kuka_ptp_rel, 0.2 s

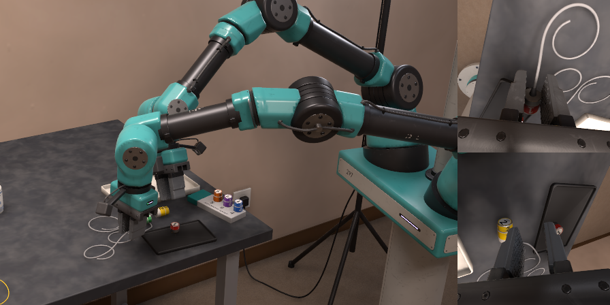R joints -12 57 76 8 50 -20, 715 -51 63, -5 43 -90, -45 79 41, 27. L joints -14 75 37 -19 71 -133, 850 77 64, 4 -5 -100, 45 -89 6, 21. Camera 1223 1405 875, -37 -83 -41, -92 38 5

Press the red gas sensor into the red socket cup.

R: PTP_REL {A1 -5.03, A2 3.34, A3 -2.59, A4 -14.04, A5 2.52, A6 5.60}
L: PTP_REL {A1 0.66, A2 -5.75, A3 3.42, A4 6.13, A5 1.01, A6 2.03}
L: GRIP(0.0)
